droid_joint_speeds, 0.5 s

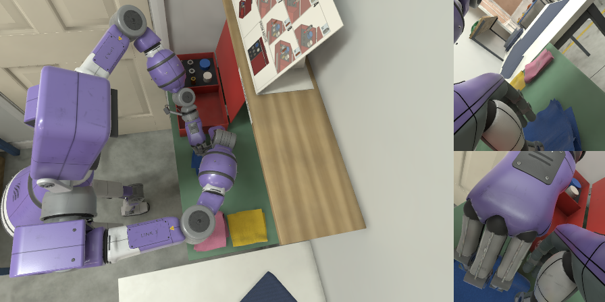R joints 107 1 -95 71 90 -56 -28, 491 157 72, 10 -17 -98, -7 98 -18, 29, tips 15 25 124, 21 69 125, 4 69 125, -13 69 122. L joints 138 61 -148 118 -10 13 61, 425 154 71, 27 -20 -94, -7 97 -23, 29, tips 15 -25 124, 21 -69 125, 4 -69 125, -12 -69 122. Torso joints 421. Base. Camera 364 -247 1113, 15 34 -93, 98 -15 11

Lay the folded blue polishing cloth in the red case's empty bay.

[0.02, 0.45, 0.17, 0.41, 0.11, 0.14, 0.02, 0.70, 0.000, 0.000, 0.000, 0.000, 0.000, 0.000, 0.000, 0.000, 0.000, 0.000, 0.000, 0.000, 0.18, -0.02, 0.05, -0.02, -0.61, 0.23, 0.82, 0.70, 0.000, 0.000, 0.000, 0.000, 0.000, 0.000, 0.000, 0.000, 0.000, 0.000, 0.000, 0.000, -0.004, 0.000, 0.000, 0.000]
